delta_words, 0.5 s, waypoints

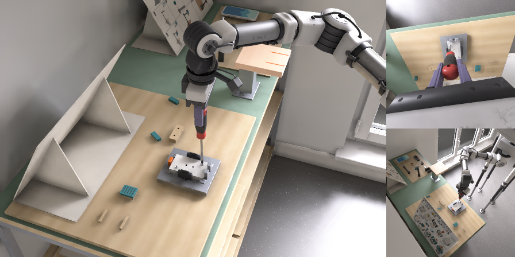R 15 770 837, -1 100 -1, -25 -1 -97, 31. Base. Camera 1841, 0 70 72, 100 0 0

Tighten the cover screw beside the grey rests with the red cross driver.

R down 6 away 1 cw 13 close 9 B500500500
